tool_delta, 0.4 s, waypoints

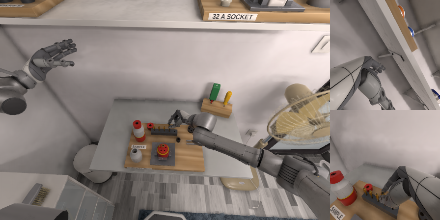R 30 695 472, -61 79 -8, -12 0 99, 0, tips 16 38 134, 18 61 136, 7 48 70, -11 45 61. L -334 277 491, 94 -10 33, 33 3 -94, 104, tips 9 10 133, 25 -112 135, 7 -113 135, -11 -113 131. Camera 817, 0 77 64, 100 0 0

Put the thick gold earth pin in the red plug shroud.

R558444468503500496501t502515495i501486495m500501498r500501499 L500500500500500500500
